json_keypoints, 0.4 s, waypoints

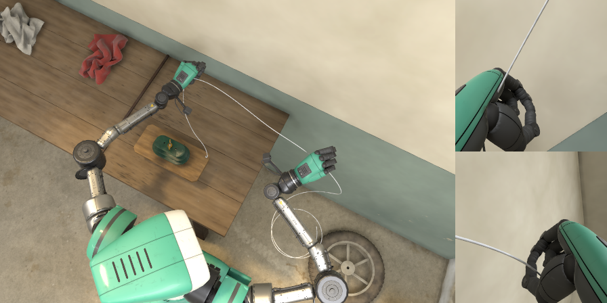R 567 -290 534, 79 -57 -24, 19 -15 97, 0, tips 17 40 106, 19 50 107, 6 45 63, -10 43 56, -22 42 51. L 760 279 274, 77 -17 -62, -61 13 -78, 0, tips 17 -41 106, 20 -50 107, 7 -45 63, -10 -43 56, -22 -42 51. Base. Camera -6 -181 1776, 32 14 -94, 46 -89 3
{"right": {"points": [471.9, -222.5, 562.4, 564.6, -289.0, 523.9, 568.4, -291.9, 543.4], "thumb": [17.4, 39.9, 106.2], "index": [19.4, 49.9, 107.3], "middle": [6.5, 44.8, 62.6], "ring": [-10.0, 43.1, 55.8], "little": [-21.8, 41.7, 50.9]}, "left": {"points": [668.3, 298.8, 348.1, 754.2, 279.8, 265.9, 766.3, 277.2, 281.6], "thumb": [16.9, -40.6, 106.0], "index": [19.6, -49.7, 107.2], "middle": [6.6, -44.6, 63.2], "ring": [-10.5, -42.9, 56.2], "little": [-22.1, -41.8, 51.3]}, "base": [0.0, 0.0, 0.000]}

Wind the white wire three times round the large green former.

{"right": {"points": [460.8, -202.7, 537.9, 553.5, -269.1, 499.2, 557.3, -272.0, 518.6], "thumb": [18.4, 47.5, 102.5], "index": [21.0, 43.9, 103.6], "middle": [6.4, 44.1, 63.2], "ring": [-9.9, 42.7, 55.8], "little": [-21.4, 41.4, 51.2]}, "left": {"points": [652.4, 364.5, 285.1, 730.6, 349.1, 194.9, 744.1, 346.4, 209.3], "thumb": [21.4, -60.7, 91.7], "index": [24.0, -31.1, 91.9], "middle": [6.6, -44.1, 63.9], "ring": [-10.7, -43.2, 55.9], "little": [-21.8, -41.8, 51.3]}, "base": [0.2, -0.2, 0.000]}
